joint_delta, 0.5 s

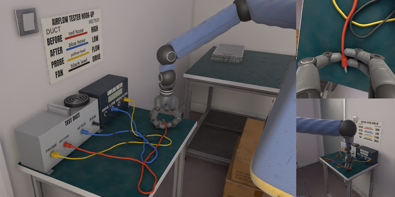R joints 90 40 -116 106 -65 -11 118, 703 -235 4, 4 -3 -100, 80 60 2, 10, tips 0 -22 159, 15 5 161, -15 16 160. Torso joints 747. Camera 17 696 685, 59 -69 -42, -76 -65 1

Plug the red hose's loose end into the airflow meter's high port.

R500500500500500500499490t500511495i500495496m500493497
